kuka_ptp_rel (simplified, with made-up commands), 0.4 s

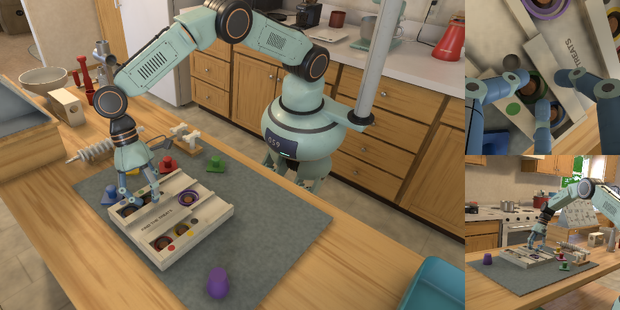R joints 11 49 63 27 67 -53, 616 -18 58, 1 40 -91, 86 46 21, 33, tips 0 -24 147, 20 11 146, -22 13 147. Torso joints 269. Base. Camera 894 508 626, -59 -53 -61, -68 73 3

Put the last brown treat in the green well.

PTP_REL {A1 -0.21, A2 -1.05, A3 1.13, A4 -0.41, A5 -1.37, A6 0.98}
GRIP(48.7)
SET_thumb({thumb_x 0.0, thumb_y -11.4, thumb_z 0.0})
SET_index({index_x 10.8, index_y 7.0, index_z 0.0})
SET_middle({middle_x -9.1, middle_y 5.2, middle_z 0.0})
